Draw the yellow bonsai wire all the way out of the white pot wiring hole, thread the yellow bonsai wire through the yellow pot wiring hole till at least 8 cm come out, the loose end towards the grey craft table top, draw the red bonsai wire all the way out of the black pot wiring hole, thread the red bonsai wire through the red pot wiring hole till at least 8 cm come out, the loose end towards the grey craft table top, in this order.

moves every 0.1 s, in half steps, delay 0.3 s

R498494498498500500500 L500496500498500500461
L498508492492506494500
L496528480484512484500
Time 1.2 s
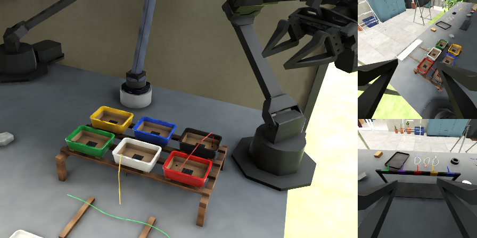C532 R334587478476553418404498527066 L544552382423557472470506595066

L490548458468520472500
L484562432454524462500
L475562404440524458500
L465556384430522456500
L455546372422520454500
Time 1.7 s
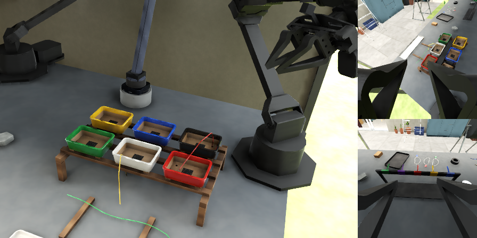C532 R333587478476552418404498527066 L543556379427561470477519595030

L445536370418518449500
L435532378418518445500
L425530392422520440500
L421524414432522440500
L418518433442522444500
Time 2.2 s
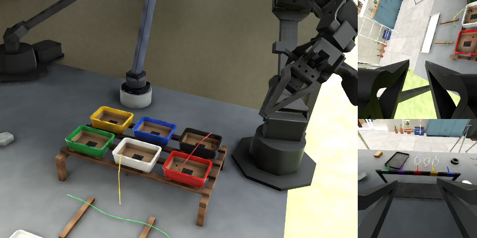C532 R333587478476552418404498527066 L536566354444562445506569572027

L420518456454522446500
L422522472464522446500
L414530489472524438500
L402542505476526428500
L388556533483530416500
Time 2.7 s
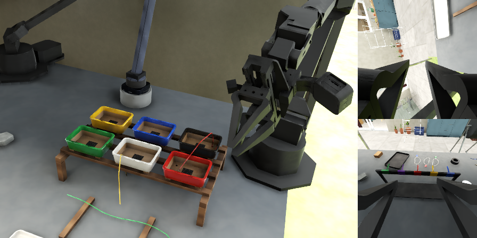C532 R333587478476552418404498527066 L523573341460559430542580543027

L376566561489532410500
L373566591495534412500
L377562617500532420500
L385552631502530430500
L395542637502528442500
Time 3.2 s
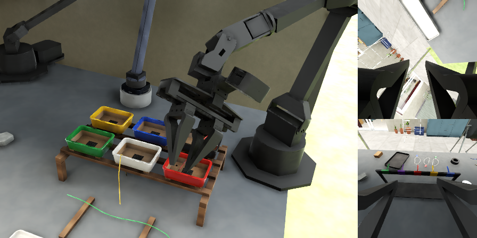C532 R334587478476552418404498527066 L503586348481570431584548525027

L407532629502524452500
L421524620500522464500
L439516598500518474500
L454510574498514482500
L468502548498510490500
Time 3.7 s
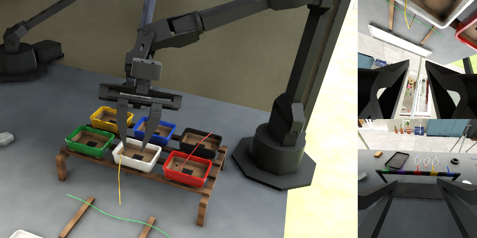C532 R334587478476552418404498527066 L485596373499575434599509509027

hold
L486492512
hold
hold
L494498498
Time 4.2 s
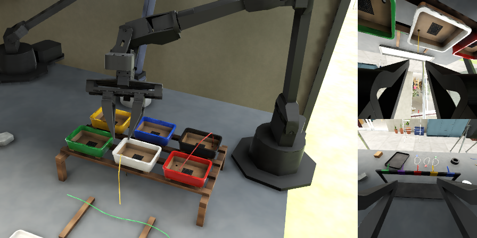C532 R334587478476552418404498527066 L479598382502575434600500502027

L496508492498498502500
L498520486
L500530480498496502500
L502536478498496502500
L502538478
L500534480498498502500
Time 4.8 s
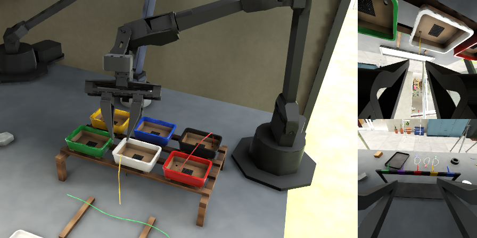C532 R334587478476552418404498527066 L479600382502575433600501503027

L500528482498498502500
L500518486
hold
hold
L502508492
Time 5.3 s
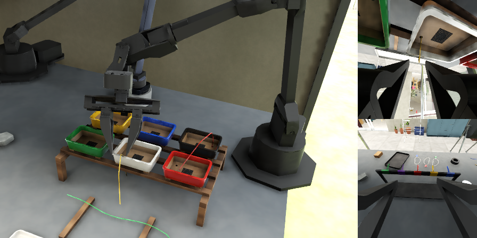C532 R334587478476552418404498527066 L479607379502574433600502505027

L504508492
L504506494
L504506494
L504504494
hold
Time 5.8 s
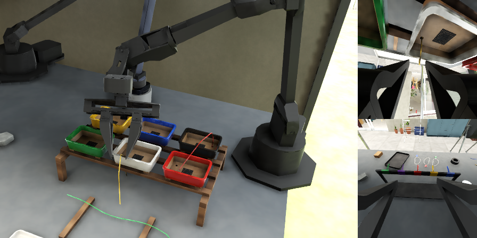C532 R334587478476552418404498527066 L479607378502574433600502505027

hold
hold
L504504496500498500473
hold
hold
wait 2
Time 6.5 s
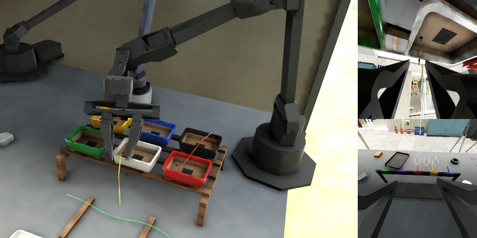C532 R334587478476552418404498527066 L479608377502574432600502505021

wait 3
L500484498500500502500
L496458500498500506500
L494438502500500508500
L494422502502498510500
L494412504508500512500
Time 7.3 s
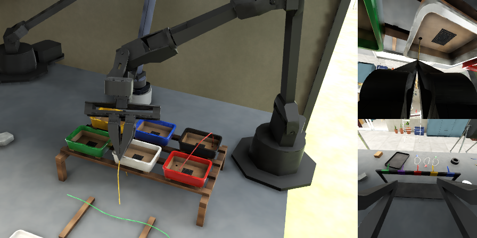C532 R334587478476552418404498527066 L480608377503574433600501505000

L496412508520500512500
L498412512532498512500
L500412516542498512500
L502412518546498512500
L502412520548498512500
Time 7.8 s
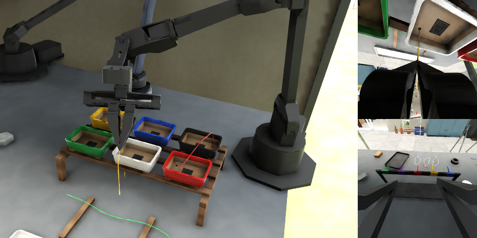C532 R334587478476552418404498527066 L480602378503577436600500505000

L502408518544498512500
L502402516536500512500
L502392510522500512500
L504382506508500512500
L502394502498500508500
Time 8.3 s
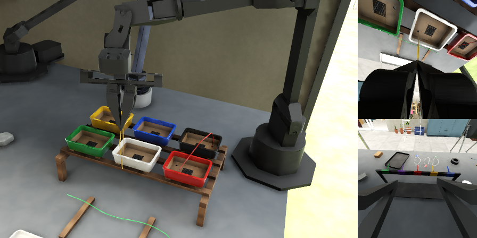C532 R334587478476552418404498527066 L480590382504593464600498506000

L498422498496500504500
L496448496496500502500
L496470498496500502500
hold
hold
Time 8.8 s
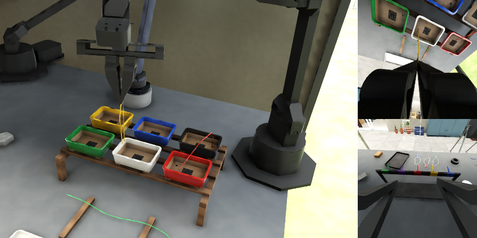C532 R334587478476552418404498527066 L480578383503595470600498506000

hold
hold
hold
hold
hold
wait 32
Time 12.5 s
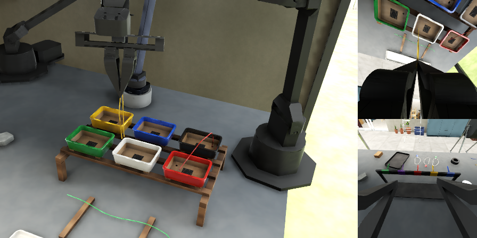C532 R334587478476552418404498527066 L480575383503595469600498506000

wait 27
L496488502498502502500
L490472510498514508500
L482458522496530512500
L472450536496548514500
L464446548496562516500
L462450556496570516500
L462460560496572514500
L462468562496572512500
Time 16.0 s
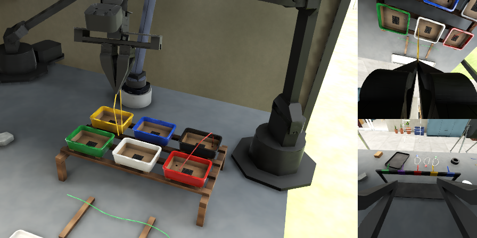C532 R334587478476552418404498527066 L476574387497595468599498485000

L464474562496572512500
L466476564496572512500
L468478564496572512500
L466492566498572508500
L464506568498572506500
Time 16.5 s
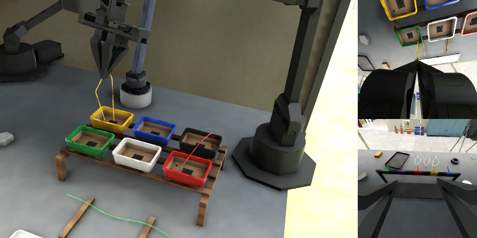C532 R334587478476552418404498527066 L468573398480594473580500440000

L464506568500572506500
L466506568500572506500
L468506566500570504500
L472506562498566506500
L484500548498552510500
